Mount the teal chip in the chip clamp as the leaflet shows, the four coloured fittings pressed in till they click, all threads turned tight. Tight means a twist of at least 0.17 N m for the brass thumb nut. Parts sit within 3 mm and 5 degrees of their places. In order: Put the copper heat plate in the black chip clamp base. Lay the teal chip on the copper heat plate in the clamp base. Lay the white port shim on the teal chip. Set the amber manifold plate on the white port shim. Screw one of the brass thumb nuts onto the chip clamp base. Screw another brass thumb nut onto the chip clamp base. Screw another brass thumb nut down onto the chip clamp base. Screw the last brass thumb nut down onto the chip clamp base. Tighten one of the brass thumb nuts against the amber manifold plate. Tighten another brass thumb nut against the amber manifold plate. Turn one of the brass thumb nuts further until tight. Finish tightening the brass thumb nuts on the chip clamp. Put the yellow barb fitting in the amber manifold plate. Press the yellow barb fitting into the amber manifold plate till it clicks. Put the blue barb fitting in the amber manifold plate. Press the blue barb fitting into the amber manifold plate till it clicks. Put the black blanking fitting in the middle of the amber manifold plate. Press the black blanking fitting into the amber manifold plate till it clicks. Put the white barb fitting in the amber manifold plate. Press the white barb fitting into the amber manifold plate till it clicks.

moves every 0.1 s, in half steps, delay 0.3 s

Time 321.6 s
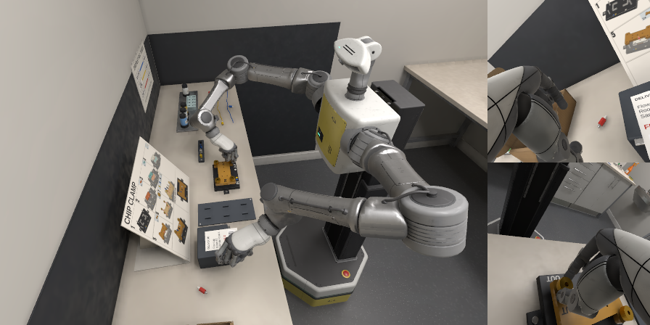C542 R479709483500600500586500449005t517538633i518569634m507549568r489546560e494634564 L489686347471594484583533544034t514484625i516414627m507453580r489457571e587603322

R506496500500524500500t507550468
Rt507550468
Rt507550468i511446464
Rt507550468
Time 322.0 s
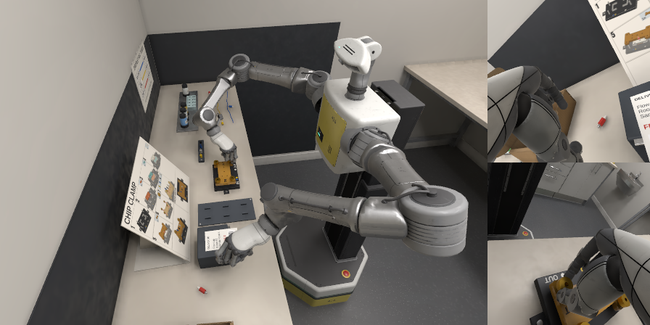C542 R479709483500600500575500434005t517538633i518569634m507549568r489546560e496634568 L489686347471594484583533544034t514484625i516414627m507453580r489457571e587603322

R506496500497506500500t507550468
R506496500497514500500t507550468
R506496500500522500500t507550468
R506496500500530500500t507550468
R507496499500532500500t507550468
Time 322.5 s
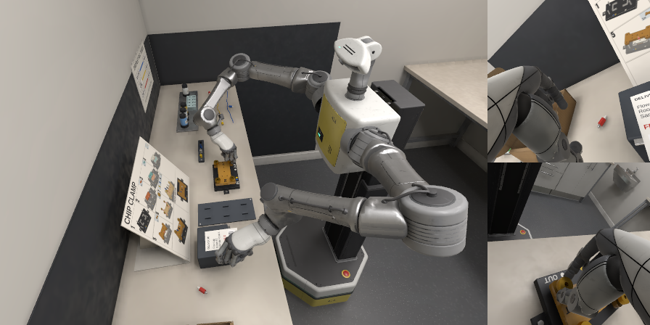C542 R479709483500600500574500433005t517538633i518569634m507549568r489546560e497634569 L489686347471594484583533544034t514484625i516414627m507453580r489457571e587603322

R506496500500524500500t507550468
Rt507550467
Rt507550467
Rt507550467
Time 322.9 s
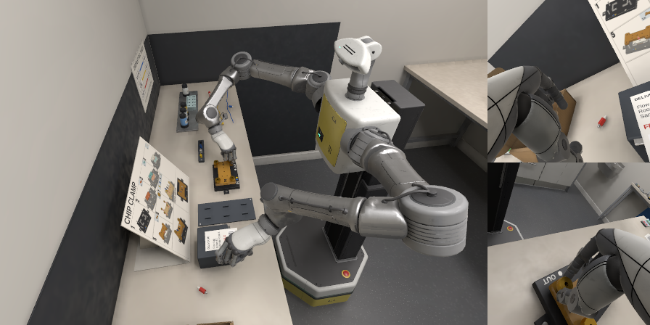C542 R479709483500600500562500422006t516537633i518569634m507549568r489546560e499633572 L489686347471594484583533544034t514484625i516414627m507453580r489457571e587603322

R507496499499506499500t507550467
R507496499500514500500t507550467
R507496499500524500500t507550467
R507496499500532500500t508550467
